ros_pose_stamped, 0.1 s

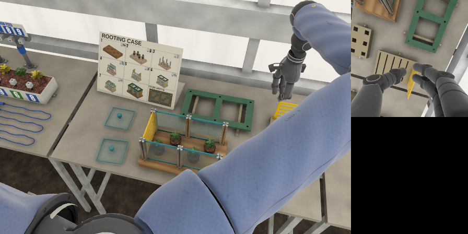R 905 -524 239, -1 2 -100, 96 28 -1, 14, tips 0 -19 177, 15 17 178, -15 17 178. Base. Camera 31 -343 1111, 59 17 -79, 27 -96 -1
pose: {position: {x: 0.9053, y: -0.5241, z: 0.2390}, orientation: {x: -0.602, y: -0.798, z: -0.003, w: 0.011}}
gripper: {position: 0.0136}
thumb: {thumb_x: 0.0000, thumb_y: -0.0188, thumb_z: 0.1765}
index: {index_x: 0.0152, index_y: 0.0173, index_z: 0.1779}
middle: {middle_x: -0.0152, middle_y: 0.0175, middle_z: 0.1779}
base: {forward: 0.0000, left: 0.0000, turn_left: 0.000}

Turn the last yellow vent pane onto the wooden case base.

pose: {position: {x: 0.9296, y: -0.5713, z: 0.2258}, orientation: {x: -0.650, y: -0.760, z: -0.001, w: 0.002}}
gripper: {position: 0.0135}
thumb: {thumb_x: 0.0000, thumb_y: -0.0191, thumb_z: 0.1765}
index: {index_x: 0.0152, index_y: 0.0170, index_z: 0.1778}
middle: {middle_x: -0.0152, middle_y: 0.0170, middle_z: 0.1779}
